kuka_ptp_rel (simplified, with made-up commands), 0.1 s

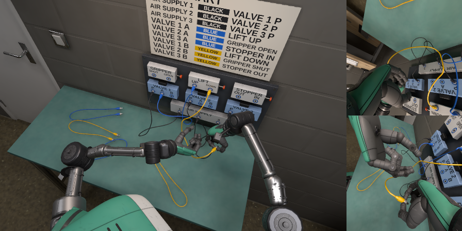R joints 123 36 -95 74 117 -87 -18, 557 -138 224, -26 -21 -94, 45 84 -31, 1, tips 19 35 106, 19 57 107, 7 45 63, -10 43 56, -22 42 51. L joints 96 33 -64 118 52 -68 -91, 560 -38 295, 97 -25 2, 14 58 81, 29, tips 15 -25 124, 23 -69 125, 6 -69 126, -10 -40 66, -22 -39 59. Torso joints 181. Base. Camera 50 -138 1104, 56 20 -80, 34 -94 -1

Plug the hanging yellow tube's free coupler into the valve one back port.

R: PTP_REL {A1 -0.19, A2 -1.87, A3 -0.30, A4 -1.96, A5 0.26, A6 0.26, A7 -0.23}
R: GRIP(0.0)
L: PTP_REL {A1 -1.82, A2 0.25, A3 -0.84, A4 2.41, A5 -1.21, A6 1.91, A7 -0.26}
